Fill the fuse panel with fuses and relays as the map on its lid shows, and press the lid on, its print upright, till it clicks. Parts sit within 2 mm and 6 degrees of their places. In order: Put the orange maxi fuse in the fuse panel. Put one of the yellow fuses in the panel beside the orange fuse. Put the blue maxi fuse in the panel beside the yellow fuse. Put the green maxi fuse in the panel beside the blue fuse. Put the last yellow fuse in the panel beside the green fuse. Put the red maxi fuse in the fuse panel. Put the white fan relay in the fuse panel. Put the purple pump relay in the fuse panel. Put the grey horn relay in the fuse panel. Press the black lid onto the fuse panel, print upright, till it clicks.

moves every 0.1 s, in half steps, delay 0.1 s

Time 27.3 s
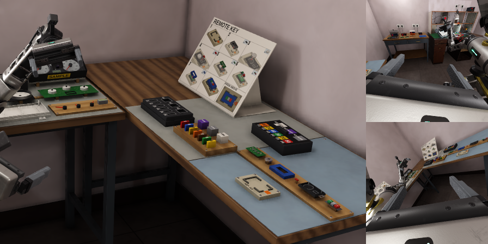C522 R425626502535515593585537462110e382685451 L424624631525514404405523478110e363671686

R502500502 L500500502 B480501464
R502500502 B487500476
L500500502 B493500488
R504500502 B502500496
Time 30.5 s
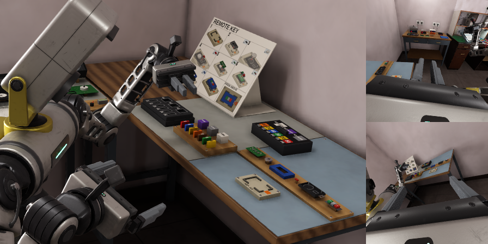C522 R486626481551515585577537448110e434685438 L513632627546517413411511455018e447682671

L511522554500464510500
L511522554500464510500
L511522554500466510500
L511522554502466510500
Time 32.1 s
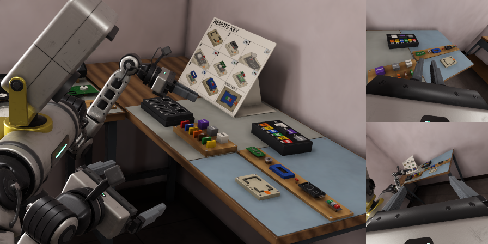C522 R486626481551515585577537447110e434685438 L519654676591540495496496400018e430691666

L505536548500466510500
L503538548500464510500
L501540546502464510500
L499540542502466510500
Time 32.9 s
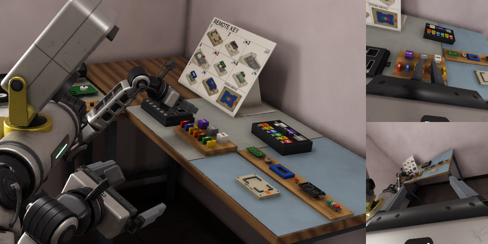C522 R486626481551515585577537447110e434685438 L520670694577551537543499410018e426692665

L500516510500490504500
L500508506500494502500
L500504502
hold
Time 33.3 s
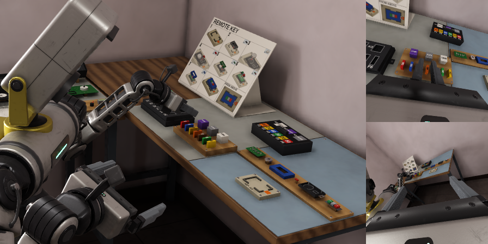C522 R486626481551515585577537448110e434685438 L520672696574553541548500412018e426692665

hold
L506510498
L514522498
L518534498
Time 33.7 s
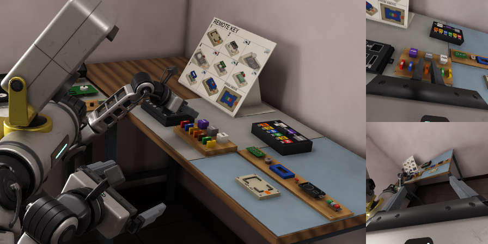C522 R486626481551515585577537447110e434685438 L521675695574553541548500412018e426693664

L520542497
L518544498
L512538500
L508532502
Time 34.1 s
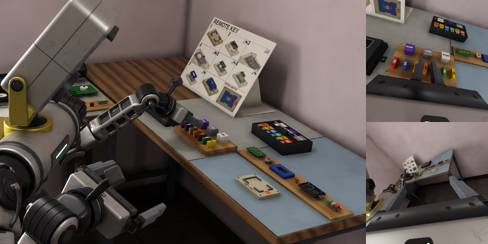C522 R486626481551515585577537447110e434685438 L525684695575552541548500412018e425696662

L504524502
L504516502
L502512502
hold
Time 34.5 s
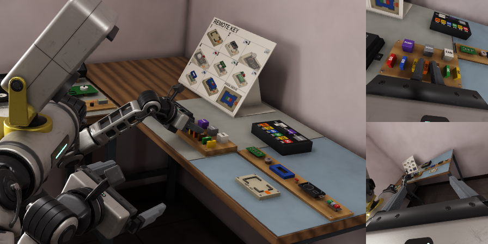C522 R486626481551515585577537447110e434685438 L526688696574553541548500412018e425697660

hold
L500500500500502500482
hold
hold
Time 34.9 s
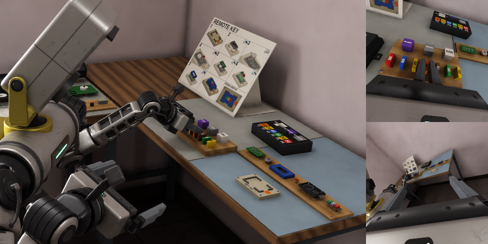C522 R486626481551515585577537447110e434685438 L526688696575552541548500412008e424697660

hold
L500498500
L500490500
L500478500
L500464498
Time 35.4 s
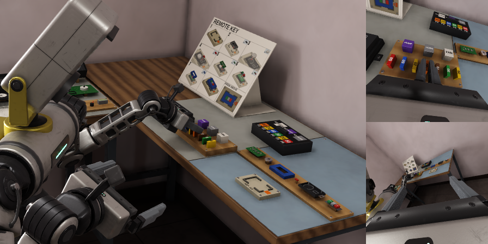C522 R486626481551515585577537447110e434685438 L526686696575553540547500412008e425696661

L500454502
L494446512
L485446524
L475464547
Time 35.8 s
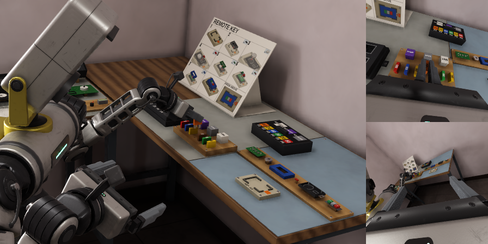C522 R486626481551515585577537447110e434685438 L524675698575553540547500412008e428691666

L462486569
L456496583
L452500587500498500500
L452502587
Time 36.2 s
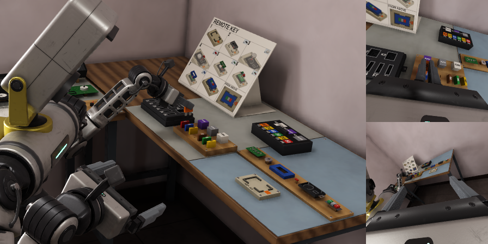C522 R486626481551515585577537448110e434685438 L515673715575553540548500412008e425690666

L452502587
L452500589
L452498587
L452500587
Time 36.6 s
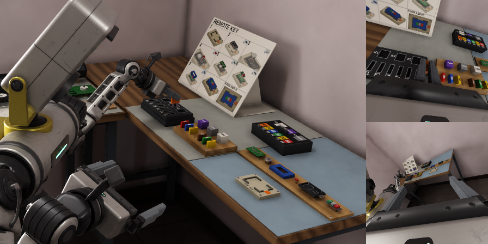C522 R486626481551515585577537448110e434685438 L504673734575553540548500412008e424687669

L452500587
L452500587
L452500585
L456504579
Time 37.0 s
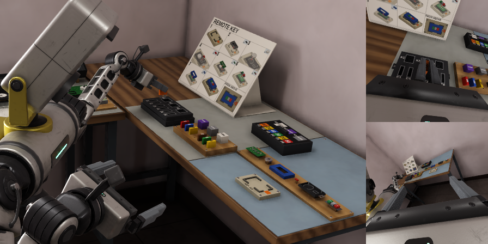C522 R486626481551515585577537448110e434685438 L493673753575553540548500412008e426679674

L464508567
L477520543500500502500
L487528522
L494524510
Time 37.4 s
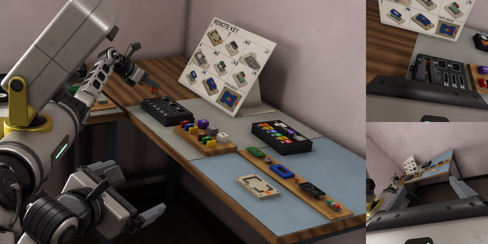C522 R486626481551515585577537448110e434685438 L487676763575553540547500412008e428673677

L498514502
L500506500
hold
hold
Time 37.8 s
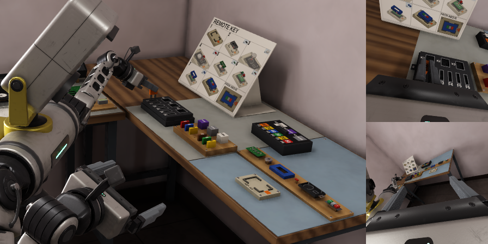C522 R486626481551515585577537447110e434685438 L487678764574553540548500412008e428674676

L500510500
L500520500
L500526500
L500524500
L500524500
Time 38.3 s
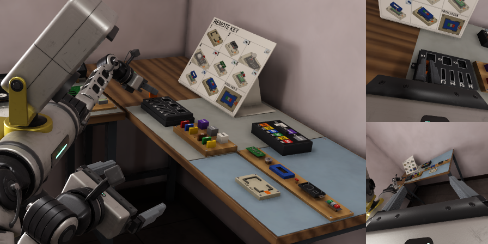C522 R486626481551515585577537447110e434685438 L487683764574553540548500412008e428676675

L498524498
L498532498498500502500
L498542500496500506500
L500550500494500508500
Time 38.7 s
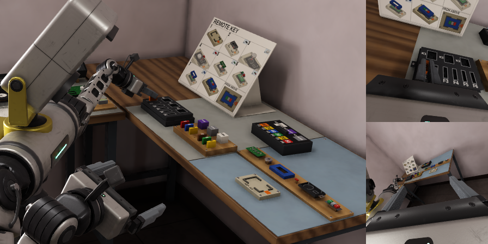C522 R486626481551515585577537448110e434685438 L487685764575551542548501412008e427677675

L498558500492500508500
L498552500
L498550500
L498536500494500506500
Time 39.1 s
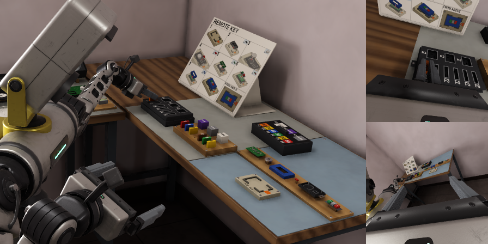C522 R486626480551515585577537448110e434685438 L487686764575552542548502412008e427677675

L498518500494500504500
L498508500494500502500
L498498498496500502500
L500496498498500502500
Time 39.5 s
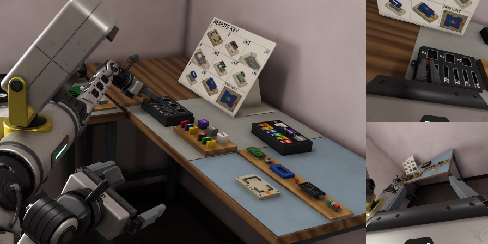C522 R486626481551515585577537447110e434685438 L487686764575552541548500412008e427677675

hold
hold
L498496498498500500510
hold
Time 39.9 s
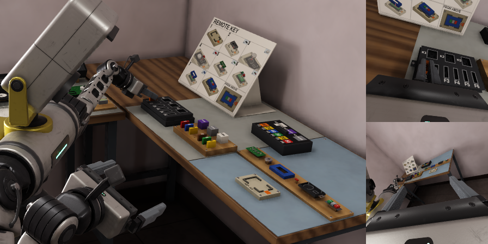C522 R486625481551515585577537447110e434685438 L487686764575552541548500412018e427677675

hold
hold
L502494500e508498502
L500482500e508494504
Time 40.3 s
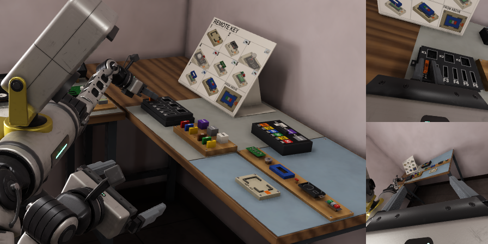C522 R486625481551515585577537448110e434685438 L487685764575553540548499412018e428677675

L502468494
L508462482500500502500
L517468464
L528484443
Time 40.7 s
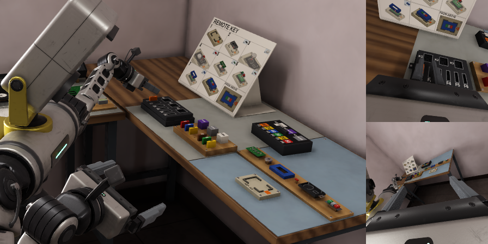C522 R486626481551515585577537447110e434685438 L489678760574554540548500412018e427677675

L536496425
L540498415500500502500
L540500411
L542502411
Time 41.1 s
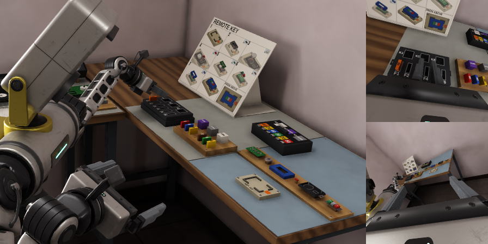C522 R486626481551515585577537447110e434685438 L497677742573554541548501413018e423686669

L542502413498502500500e499530478
L542500413
L542500413498500502500
L540502411
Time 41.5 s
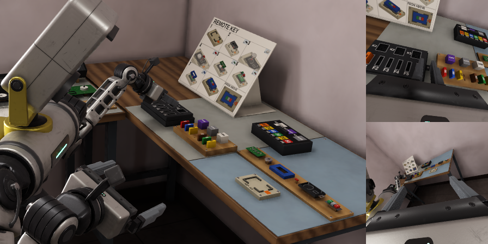C522 R486626481551515585577537447110e434685438 L507677722573555540548500412018e422691665

L540504415
L538510421
L532512431
L525512447498502502500
